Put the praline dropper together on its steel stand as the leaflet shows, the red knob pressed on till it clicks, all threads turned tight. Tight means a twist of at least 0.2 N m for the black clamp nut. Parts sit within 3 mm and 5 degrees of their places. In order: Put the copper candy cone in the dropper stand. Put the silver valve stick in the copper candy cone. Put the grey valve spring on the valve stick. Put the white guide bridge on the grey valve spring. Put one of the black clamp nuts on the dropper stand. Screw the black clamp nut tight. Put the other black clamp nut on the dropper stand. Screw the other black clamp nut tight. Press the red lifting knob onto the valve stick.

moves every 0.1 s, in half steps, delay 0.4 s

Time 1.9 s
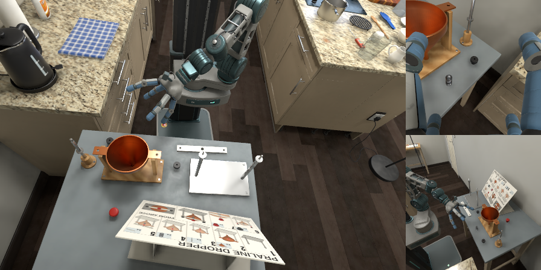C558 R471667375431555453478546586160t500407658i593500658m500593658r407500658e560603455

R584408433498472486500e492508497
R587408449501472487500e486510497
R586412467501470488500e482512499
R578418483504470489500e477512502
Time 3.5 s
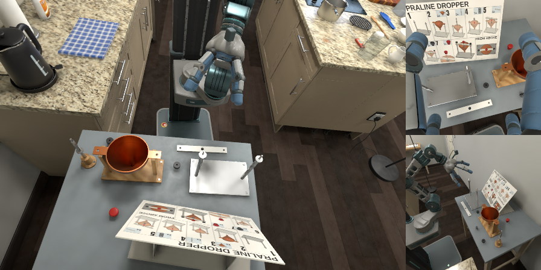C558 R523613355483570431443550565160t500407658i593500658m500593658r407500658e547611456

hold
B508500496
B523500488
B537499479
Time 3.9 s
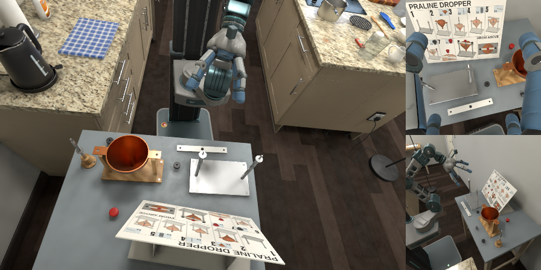C558 R523613355484571431442550565160t500407658i593500658m500593658r407500658e546611455

B546499474
B549499474
B545499476
B535499480
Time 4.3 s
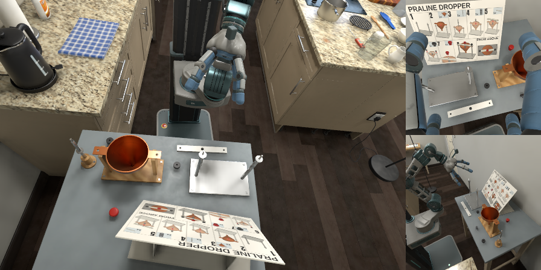C558 R521612349483570431444550566160t500407658i593500658m500593658r407500658e546611445

B520500490
R501496506
hold
hold
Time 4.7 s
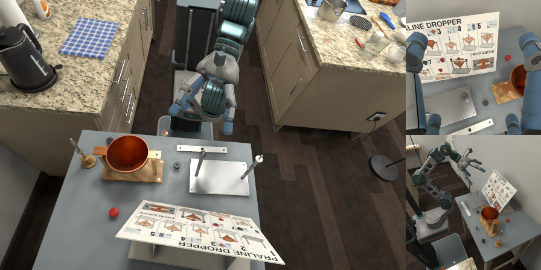C558 R512613327477571433449550570160t500407658i593500658m500593658r407500658e545611424

hold
hold
hold
hold
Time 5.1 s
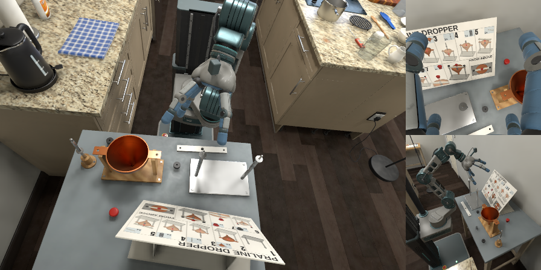C558 R511612325476571433450550571160t500407658i593500658m500593658r407500658e545611422

hold
R487512501509490508500
R470528501519480517500
R452542500528466521500
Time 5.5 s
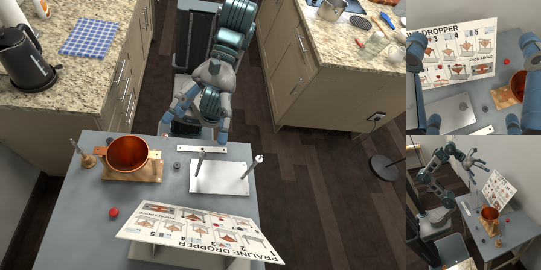C558 R511613325476571433450550571160t500407658i593500658m500593658r407500658e545611422

R441552502533454520500
R435554503532450519500
R436556505532448516500
R439556503531446514500
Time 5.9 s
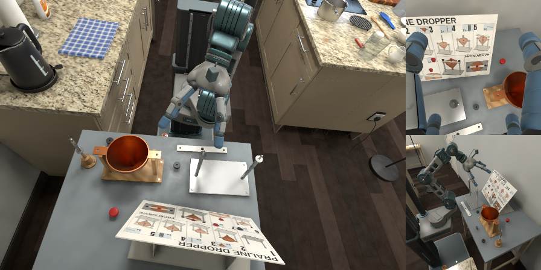C558 R506618325478576439435535568160t500407658i593500658m500593658r407500658e539611419

R435558503530442512500
R433560504530440512500
R433562504531438517500
R439558503529440518500
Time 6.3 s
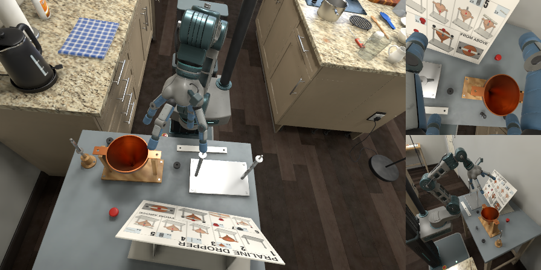C558 R492630326488587452410511542160t500407658i593500658m500593658r407500658e514610418

R454546501524452514500
R464534502518466511500
R469528499516472512500
R472528500516472512500
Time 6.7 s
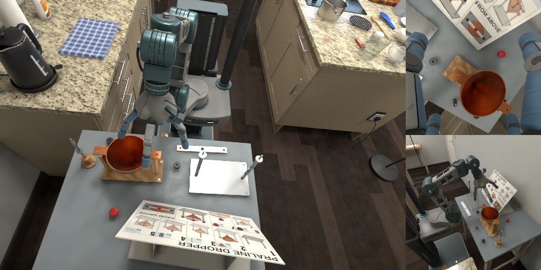C558 R478643327495595469400494499160t500407658i593500658m500593658r407500658e493605414

R469532502518468508500
R458534503519462505500
R453536502521460504500
R455542503521458500500
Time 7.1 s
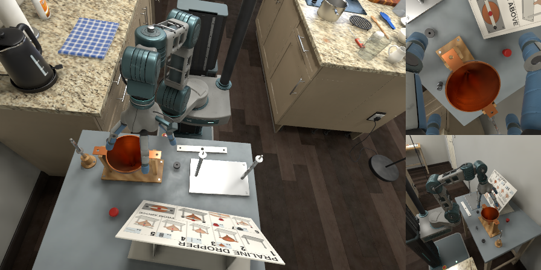C558 R471651327493598481404488473160t500407658i593500658m500593658r407500658e500604405

R459548505517458497500
R463554503511468496500
R477554500507480496500
R491548501503490498500
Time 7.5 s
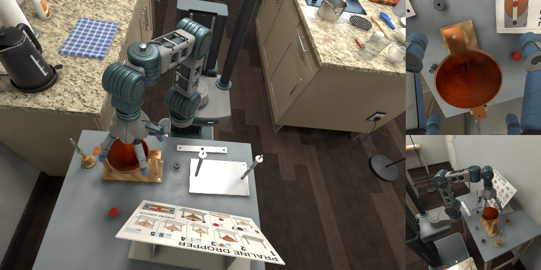C558 R462659328496600494417493444160t500407658i593500658m500593658r407500658e504603392

R496542500502496499500
R500526500
R502510499
hold
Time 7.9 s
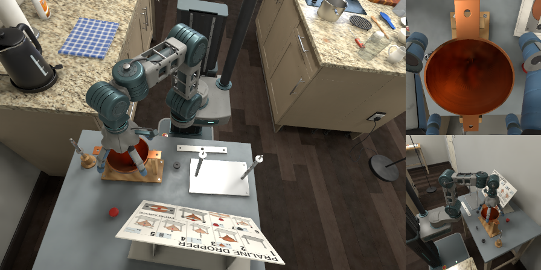C558 R457671329500600500428500430160t500407658i593500658m500593658r407500658e500603387

hold
hold
hold
R500496504
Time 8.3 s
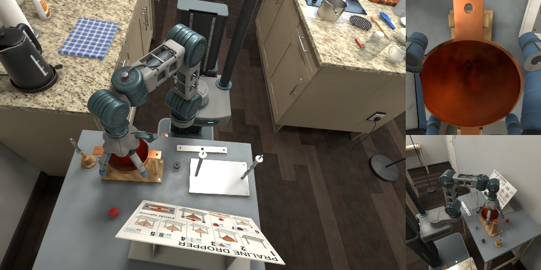C558 R457674329500600500429500430160t500407658i593500658m500593658r407500658e499603386

R501496509t500505500i495500500m500495500r505500500
hold
R501498502t500505500
Rt500504500i496500500m500496500r504500500
Rt500504500i496500500m500496500r504500500
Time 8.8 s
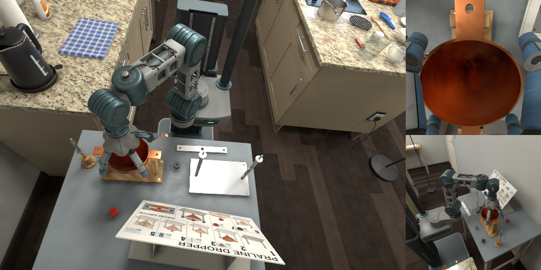C558 R457674329500600500429500430160t500408658i592500658m500592658r408500658e500603387

Rt500504500i496500500m500496500r504500500
Rt500504500i496500500m500496500r504500500
Rt500504500i496500500m500496500r504500500
Rt500504500i496500500m500496500r504500500
Rt500504500i496500500m500496500r504500500
Rt500499500i496500500m500496500r504500500
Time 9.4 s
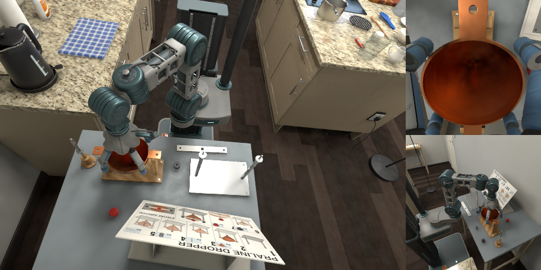C558 R457673330500600500429500430146t500418658i583500658m500583658r417500658e500603387

Rr504500500
Ri501500500m500497500r499500500
Rt500505501i494500501m500495501r506500501
Rt500515502i480500502m500481502r520500502
Rt500523502i466500501m500468501r533500501
R500496500t500524501i464500500m500465500r536500500
R502478499
R506456494
R523440473
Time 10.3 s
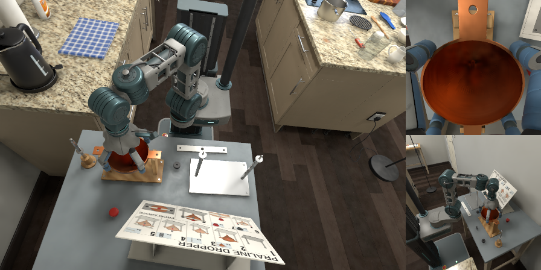C558 R457673330500600500429500430136t500421658i577500658m500576658r423500658e500603387

R544434449
R559432434
R564434431500498500500
R569438432
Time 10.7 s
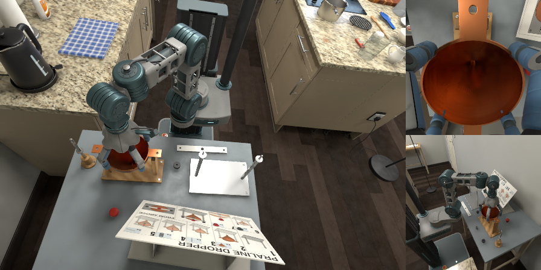C558 R459666327500600500428500430135t500422658i577500658m500575658r423500658e500603386

R576442435
R588450444
R597458453
R603468463
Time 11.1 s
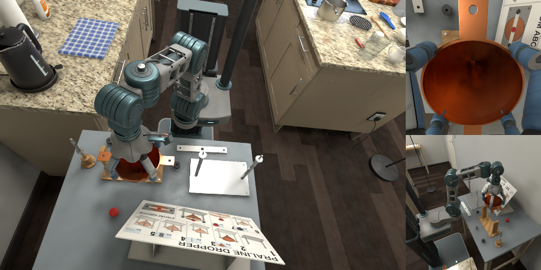C558 R472652313500600501429501430135t500422658i577500658m500575659r424500658e501604376

R607476470
R611486480
R616492488
R616496497
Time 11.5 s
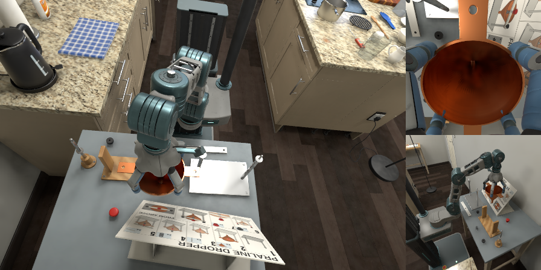C558 R493643303500600501429500430135t500422658i577500658m500575659r424500658e508607367

R614498506
R611504519
R605506538i465501500r535501500
R583512567i465501500r535501500
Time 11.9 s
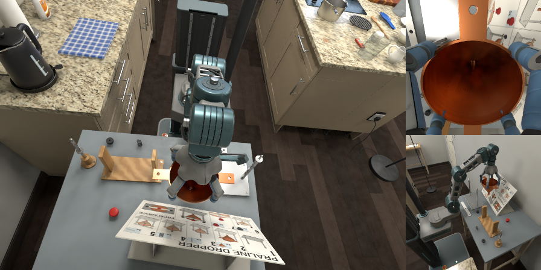C558 R518641300500600500429500430135t500422658i577500658m500575659r424500658e519607365

R556516588i465501500r535501500
R531518593i465501500r535501500
R518518582i465501500r535501500
R508522553i465502500r535502500
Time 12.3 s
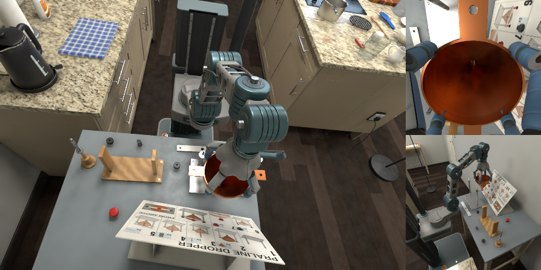C558 R539644308500600500429500430135t500422658i577500658m500575659r424500658e528605374

R503526526i465502500r535502500
R500518507i465502500r535502500
Ri465502500r535502500
Ri465502500r535502500
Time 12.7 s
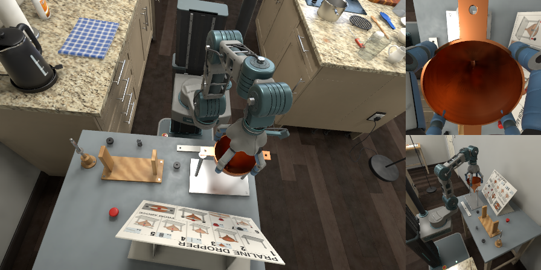C558 R544649325500600499429500429135t500422658i577500658m500575659r424500658e528603393

Ri465502500r534502500
R500498500i465502500r534502500
R499506503i465502500r535502500
R499514503i465502500r535502500
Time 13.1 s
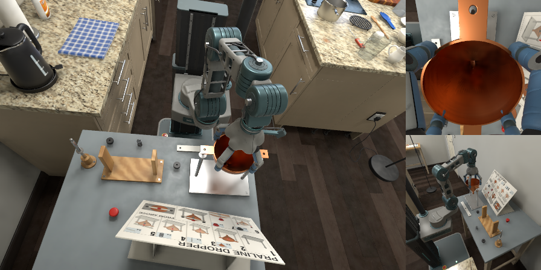C558 R544651326500600500429500429135t500422658i577500658m500575659r424500658e528603394

R498514501i465502500r534502500
R500512500i465502500r534502500
Ri465502500r534502500
Ri465502500r534502500
Ri465502500r534502500
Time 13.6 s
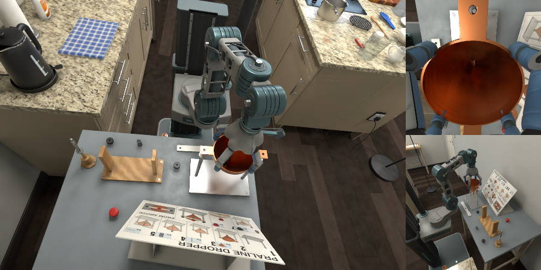C558 R544654326500600500429500429135t500422658i577500658m500575659r424500658e527603395

Rt500523502i465502500r534502500
R498500501i465503500r534503500
R498510501i465503500r534503500
R500520500i465503500r534503500
R500524500i465503500r534503500
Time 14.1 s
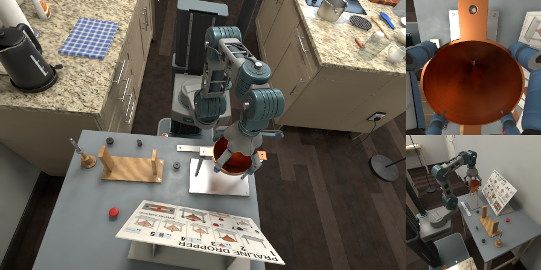C558 R544655326500600500429500429135t500422658i577500658m500575659r424500658e527603395

R500520500i465503500r534503500
R498510501i465503500r534503500
R499502503i465503500r534503500
Ri465503500r534503500
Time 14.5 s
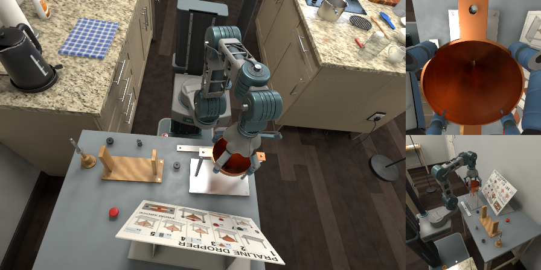C558 R544658326500600500429500429135t500422658i577500658m500575659r424500658e527603395

Ri465503500r534503500
R500502500t500517502i473502501m500474501r526502501
Rt500506501i491501501m500491501r509501501
Rt500499500i501500500m500501500r499500500
